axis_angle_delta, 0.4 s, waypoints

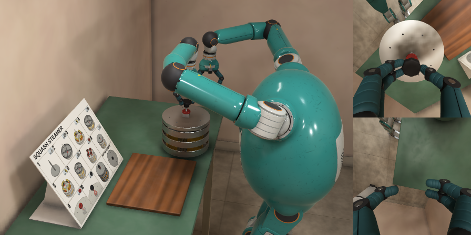R 397 -335 153, 0 0 -100, 90 43 0, 50, tips 0 -34 131, 12 33 132, -12 33 132. L 398 -46 223, 1 0 -100, 58 82 1, 30, tips 0 24 145, 12 -24 146, -12 -23 147. Base. Camera -160 1551 1097, 31 -82 -49, -93 -36 2

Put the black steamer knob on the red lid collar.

right gripper: 5.0; thumb: 0.0 0.0 0.0; index: 0.0 0.0 0.0; middle: 0.0 0.0 0.0
left position: 0.0 0.0 -0.9; gripper: 1.6; thumb: 0.0 -1.3 -0.4; index: 0.0 0.9 -0.2; middle: 0.0 1.1 -0.4
base: 0.0 0.0 0.0
